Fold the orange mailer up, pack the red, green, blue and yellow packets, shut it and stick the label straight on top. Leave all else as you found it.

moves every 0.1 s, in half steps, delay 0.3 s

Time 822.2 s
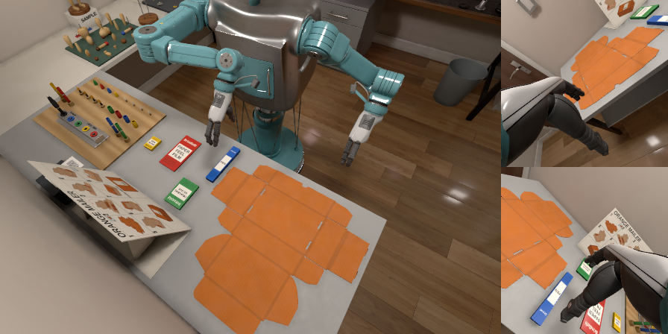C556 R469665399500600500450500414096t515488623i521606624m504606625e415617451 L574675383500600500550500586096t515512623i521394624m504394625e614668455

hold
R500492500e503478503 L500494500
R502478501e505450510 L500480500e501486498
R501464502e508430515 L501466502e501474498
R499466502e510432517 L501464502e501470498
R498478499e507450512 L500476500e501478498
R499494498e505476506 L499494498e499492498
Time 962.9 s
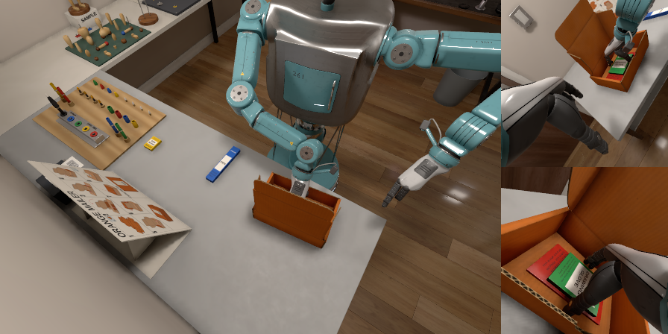C556 R528706345500600500455500411095t515492624i521604625m504601625e486648418 L595667339500600500580500560069t515510624i515396624m506457574e671603395

R500460500i500498501
R503430503i500497501
R503410511i500497501 L498500499
R498400529e468446489 L495500503
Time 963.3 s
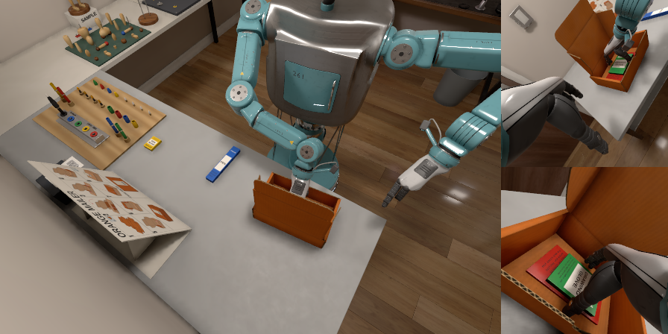C556 R528702345500600500455500411096t515492624i521605625m504602625e485647417 L595667339500600500580500560069t515510624i515396624m506457574e671603395

R490406547e452430492 L485500508500502500500
R472432567e434440506 L458498523500506500500
R455458583e421468521 L431496538500508500500
R441472589502498501500e413488535 L416496544500508500500e472662452
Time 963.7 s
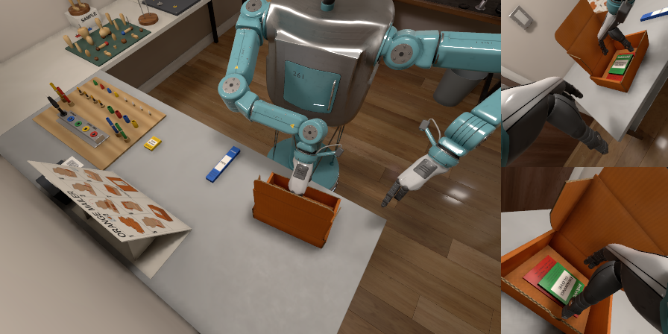C556 R528682351500600499455500411094t515492624i521602625m504602625e478636416 L594667339500600500581500559069t515510624i515396624m506457574e671604394

R433476589502492501500e407494548 L407494548500508500500e440674441
R423476586502482501500e398490564 L395490553500512500500
R407478583502472501500e384486589 L387492559500512500500
R397478582502464499500e381486615 L396494555500512500500
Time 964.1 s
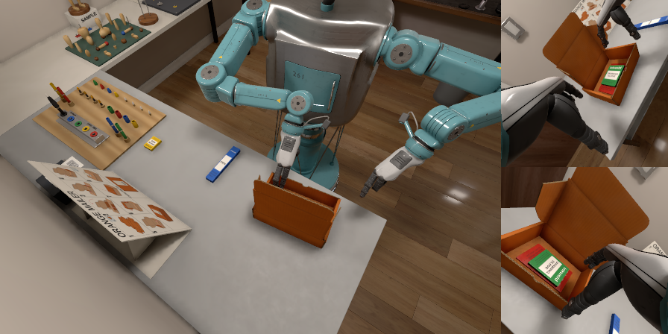C556 R516675368500600499458499409094t515492624i521602626m504602625e460632422 L577666348500600500584500554069t515510624i515396624m506457574e664632385

R393478581504458499500e386492640 L426496541500510500500
R394476579502456501500e402486659 L457498525
R394476579502458501500 L482500511
R402478573500462500500
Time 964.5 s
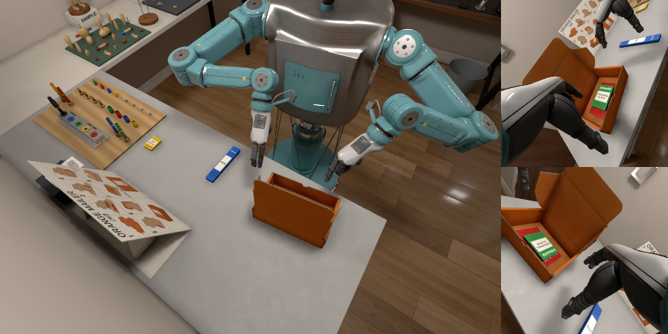C556 R495670386500600500481500402094t515492624i521602626m504602625e436629446 L557665359500600500588500547069t515510624i515396624m506457574e643649372

R423482559500470500500
R447488539502480501500 L502500499
R474496517502490501500
hold
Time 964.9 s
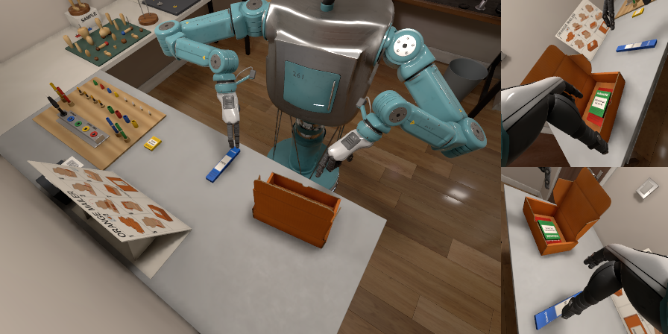C556 R475665401500600499509499400094t515492624i521602626m504602625e424625479 L554665360500600500588500547069t515510624i515396624m506457574e640650371

hold
hold
hold
hold
R501500498
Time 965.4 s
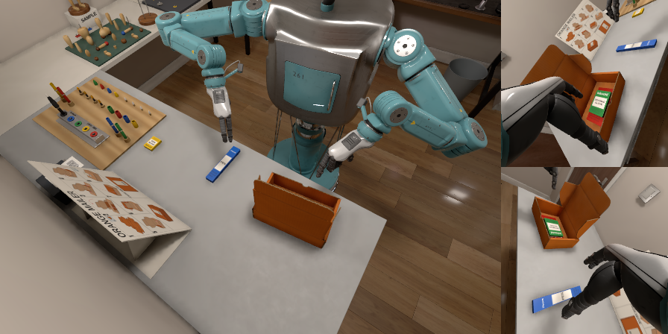C556 R472664403500600500513500401094t515492624i521602626m504602625e423624484 L554665360500600500588500547069t515510624i515396624m506457574e641650371

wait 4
Li502499500m499500508
Lt500501500i504499500m499494527
Li505498500m498462547
Lt500502499i504498500m499440541
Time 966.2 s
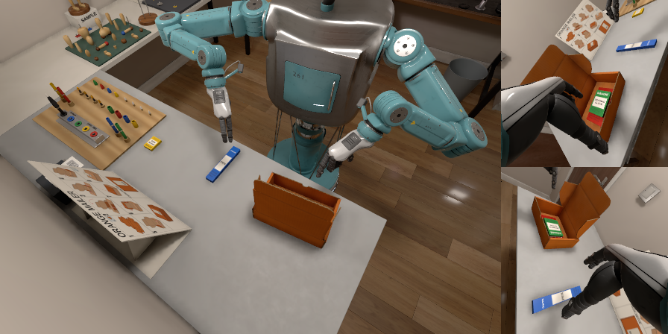C556 R472664403500600500513500401094t515492624i521602626m504602625e423624484 L554665360500600500588500547069t515510624i515396624m506457576e641650371

Lm500449524
Lm498472504
Lm499487500
hold
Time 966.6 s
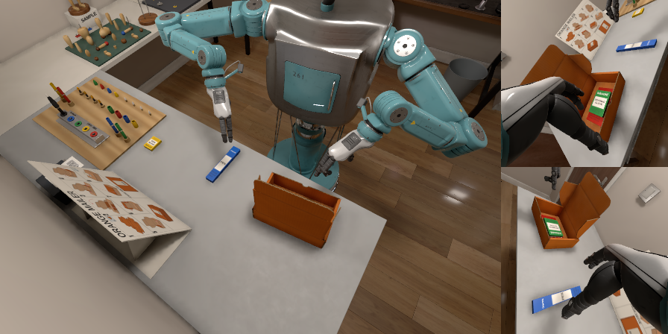C556 R472664403500600500513500401094t515492624i521602626m504602625e423624484 L554665360500600500588500547096t515512623i521393624m505407626e641650371

hold
hold
hold
hold
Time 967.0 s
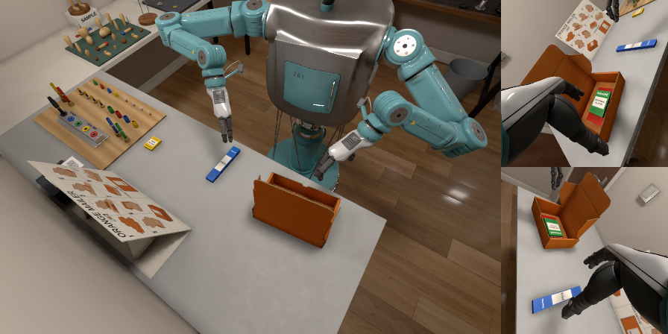C556 R472664403500600500513500401094t515492624i521602626m504602625e423624484 L554665360500600500588500547096t515512623i521394624m504394626e641650371

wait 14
B500499495
B500496481
B500493463
B499491448
B499489440
B499489440
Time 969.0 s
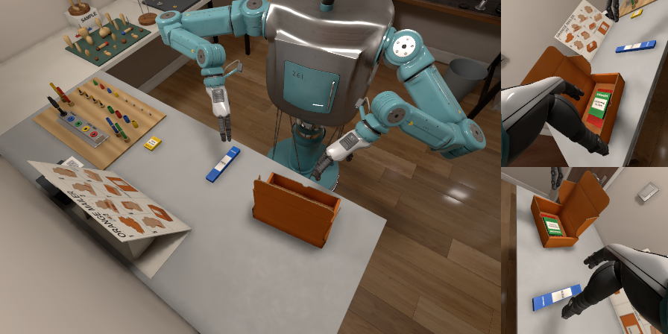C556 R469664407500600500509500400094t515492624i521602626m504602625e423624492 L549665361500600500590500543096t515512623i521394624m504394626e633650368

B499490446
B500493458
B500496475
B503499489
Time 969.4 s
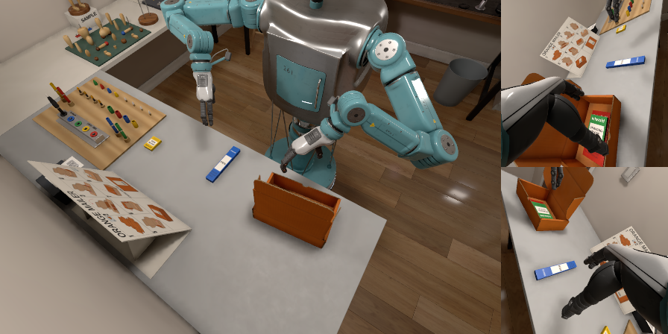C556 R453664427500600500492500400094t515492624i521602626m504602625e424624520 L525665368500600500596500527096t515512623i521394624m504394626e609650360

B513500487
B528501475
B539500465
B540500465
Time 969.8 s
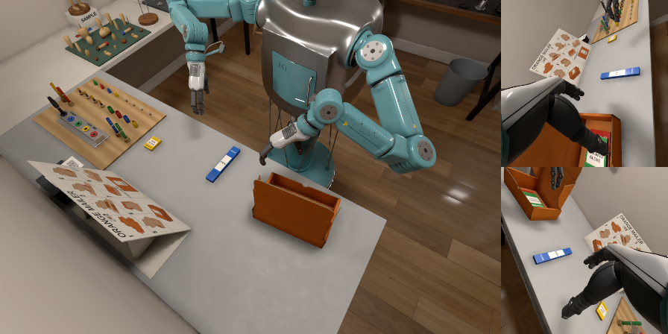C556 R448664435500600500484500401094t515492624i521602626m504602625e424624527 L515664371500600500598500520096t515512623i521394624m504394626e599650356

B530500474
B513500488
hold
hold
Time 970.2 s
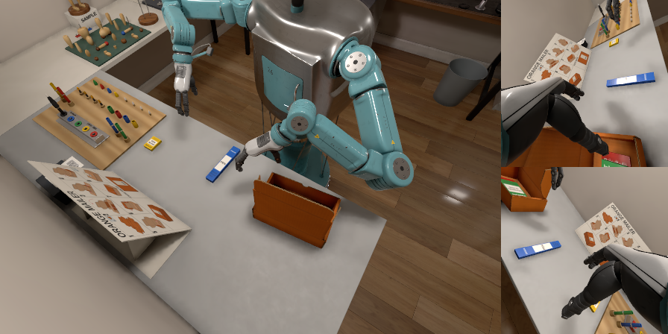C556 R433665434500600500475500403094t515492624i521602626m504602625e418624528 L493665364500600500599500510096t515512623i521394624m504394626e576650341

L500500500
hold
hold
hold
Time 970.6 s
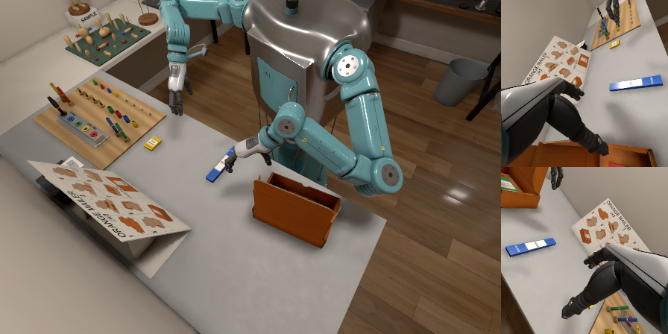C556 R432664435500600500474500403094t515492624i521602626m504602625e418624528 L491664364500600500600500509096t515512623i521394624m504394626e575650341

hold
hold
hold
hold
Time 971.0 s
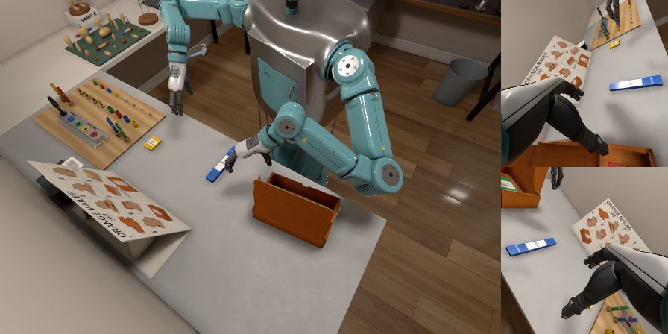C556 R432664435500600500474500403094t515492624i521602626m504602625e418624528 L491665364500600500600500509096t515512623i521394624m504394626e575650341

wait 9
R471506500500506500500t500503500i500499500m500497500
R437512501500514500500t500504500i500493500m500495500
R401520503500524500500t500504500i500496500
R376526504500530500500t500504500i500497500m500495500
R366532501500530500500t500502500m500499500
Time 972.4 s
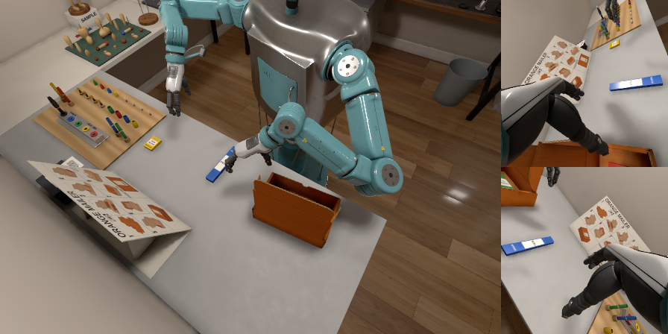C556 R425666435500600500469500405089t515495625i521599626m504599625e418624529 L491665364500600500600500509096t515512623i521394624m504394626e575650341

R373542492500528500500t500507501i500496500m500498500
R401566473499520502500t500501500i500500499m500498500
R429588457499510502500t500502500i500501500m500499500e487532446
R455586454t500510500i500495501m500495500
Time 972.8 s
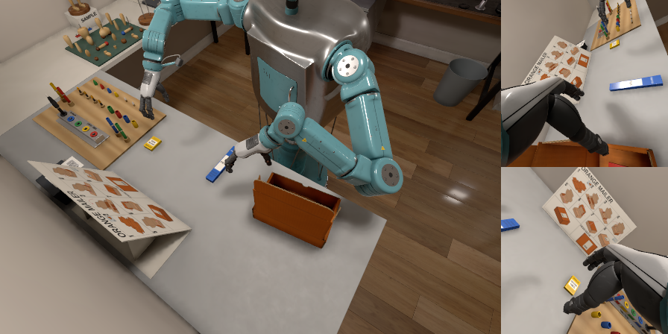C556 R399672435501600500450501413081t515499625i521596626m504596625e418627528 L491664364500600500600500509096t515512623i521394624m504394626e575650341

R473566463t500499500i500498500m500499500
R487536480t500506500i500493500m500497500
R498514493t500494499i500502499m500502500
hold
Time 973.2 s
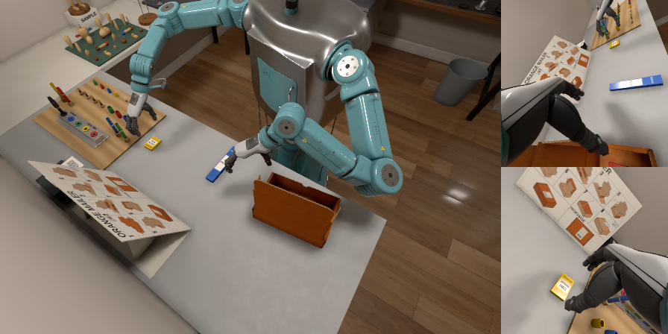C556 R388689426501600500446501416071t515506625i521592626m504592625e416633517 L491665364500600500600500509096t515512623i521394624m504394626e575650341

hold
hold
hold
R500498500
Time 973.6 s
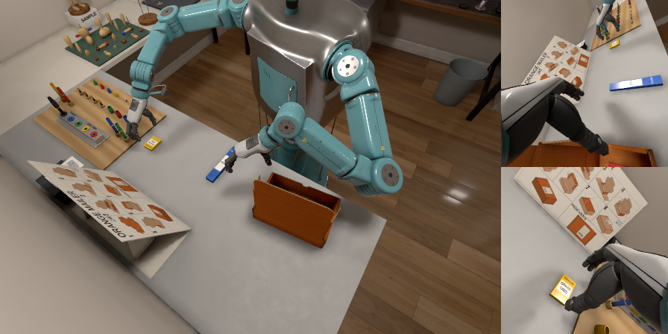C556 R387691425500600500446500416078t515500624i521594625m504594625e416634517 L491665364500600500600500509096t515512623i521394624m504394626e575650341

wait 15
R502518501
R502538501
R500558500
R500566500
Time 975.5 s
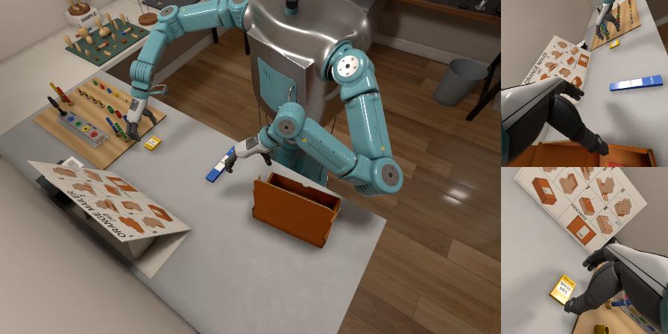C556 R387691425500600500446500416078t515500624i521594625m504594625e416635517 L491665364500600500600500509096t515512623i521394624m504394626e575650341

R502558501
R500544500
R500530500
R500520500
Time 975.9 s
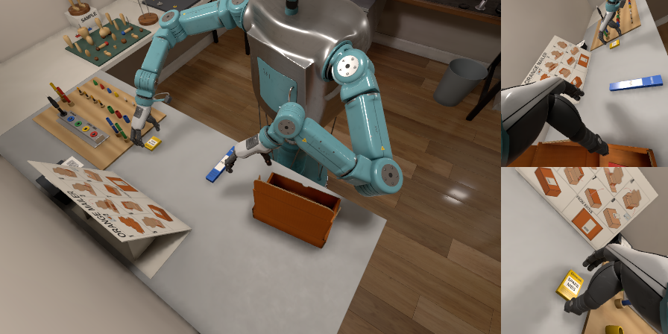C556 R388703425500600500446500416078t515500624i521594625m504594625e417640515 L491665364500600500600500509096t515512623i521394624m504394626e575650341

R500510500500502500500
hold
hold
hold
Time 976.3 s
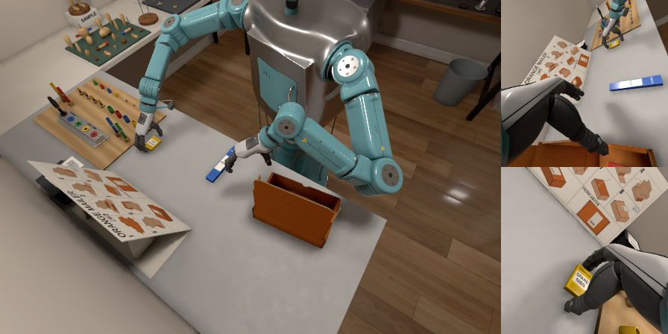C556 R387709425500600500446500416078t515500624i521594625m504594625e418642514 L491665364500600500600500509096t515512623i521394624m504394626e575650341

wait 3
Rt500503500i500498500m500498500
Rt500506500i500495500m500495500
Ri500495500
Rt500506500i500494500m500495500
Rt500506500i500495500m500495500
Rt500505500i500495500m500495500
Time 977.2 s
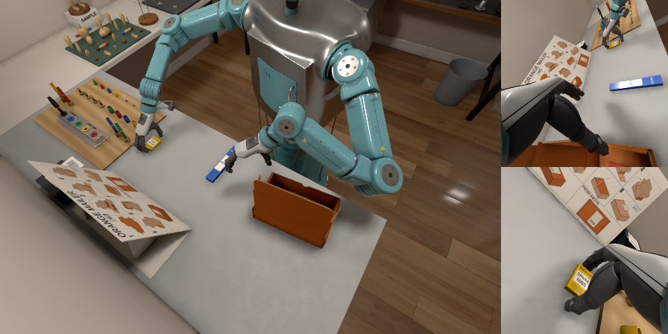C556 R388709425500600500446500416072t515504624i521591625m504592625e418642514 L491665364500600500600500509096t515512623i521394624m504394626e575650341

Rt500505500i500495500m500495500
Rt500505500i500495500m500495500
Rt500499500i500499500m500495500
Rt500499500m500495500
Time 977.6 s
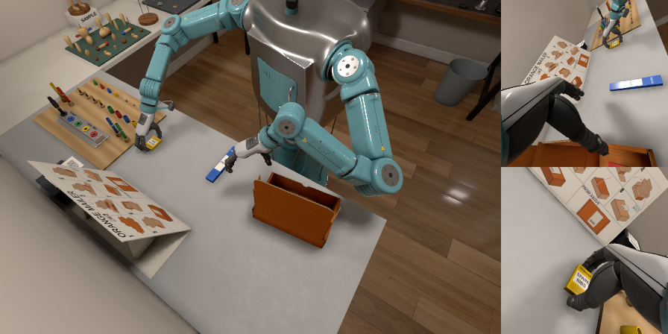C556 R388709425500600500446500416060t515510624i521584625m504586625e418642514 L491665364500600500600500509096t515512623i521394624m504394626e575650341

Rt500502500i500499500m499500500
Rt500508500i500496500
Rt500512500i500493500m500499500
Rt500512500
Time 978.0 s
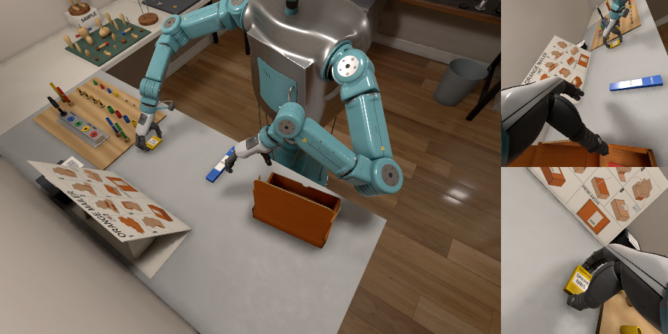C556 R388709425500600500446500416058t515509624i521583625m504582625e418642514 L491665364500600500600500509096t515512623i521394624m504394626e575650341

Rt501511499i500492500m501496500
hold
Ri500492499
hold
hold
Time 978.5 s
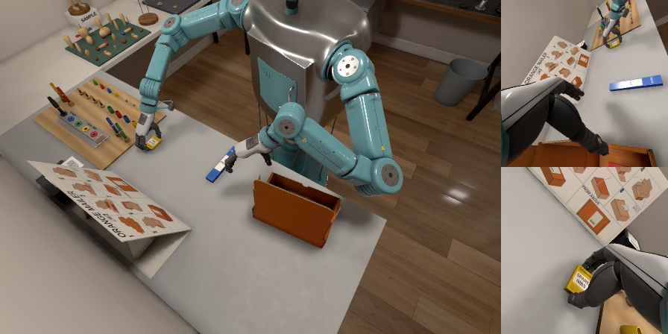C556 R388709425500600500446500416055t515512624i521582626m504583625e418642514 L491665364500600500600500509096t515512623i521394624m504394626e575650341

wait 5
R500496500
R500490500
R498476499e495482503
R499460502
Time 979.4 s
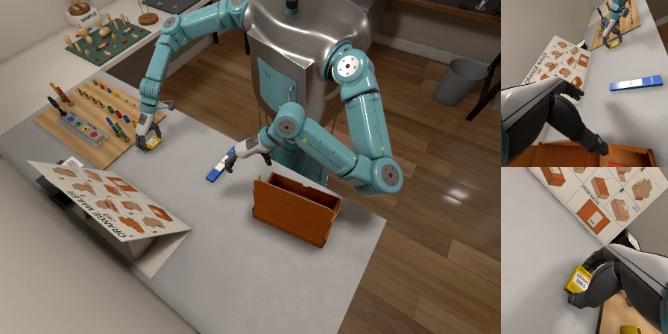C556 R388709425500600500446500416055t515512624i521582625m504583625e418642514 L491665364500600500600500509096t515512623i521394624m504394626e575650341

R506434508
R512412516
R517396522500496500500
R522390519500492500500
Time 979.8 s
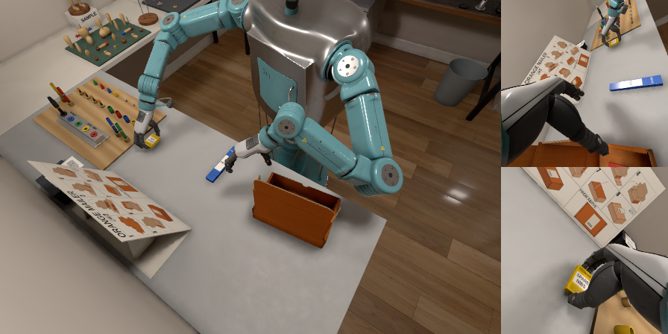C556 R388702426500600500445500416055t515512624i521582625m504583625e417638516 L491665364500600500600500509096t515512623i521394624m504394626e575650341

R520402495500476500500
R517422470501462498500
R512452460501460498500
R509478467500468500500
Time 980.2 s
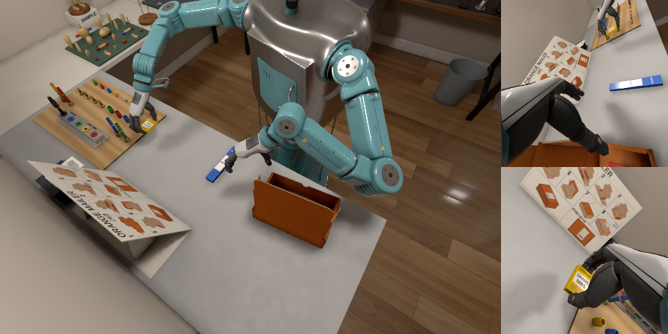C556 R392680429500600500449500414055t515512624i521582625m504583625e416629522 L491664364500600500600500509096t515512623i521394624m504394626e575650341

R505492483500482500500
R502498494e498492493
hold
hold
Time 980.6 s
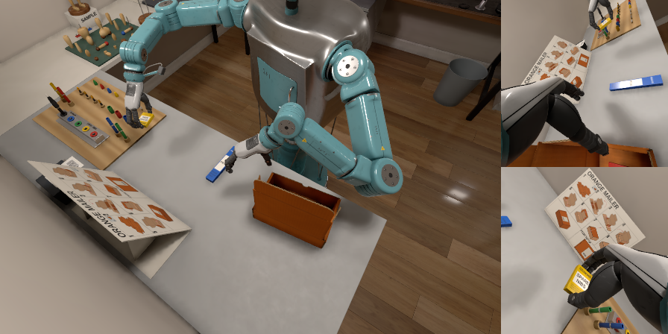C556 R394671422500600500473500404055t515512624i521582625m505583625e415628516 L491665364500600500600500509096t515512623i521394624m504394626e575650341

hold
hold
hold
hold
